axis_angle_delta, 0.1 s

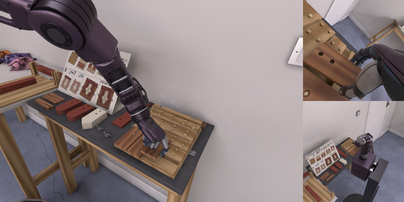R 329 -583 56, -3 1 -100, -17 -99 0, 51, tips 12 8 105, 20 71 105, 6 71 105, -9 35 47, -18 35 43. Base. Camera -67 -706 475, 81 30 -50, 38 -92 6

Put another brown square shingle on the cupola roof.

position: 0.0 0.0 0.0; rotation: -0.85 0.17 -0.50 0.3; gripper: 3.6; thumb: 0.1 1.3 -0.1; index: -0.1 -0.7 0.0; middle: 0.0 -0.6 -0.1; ring: 0.0 0.0 0.0; little: 0.0 0.0 0.0
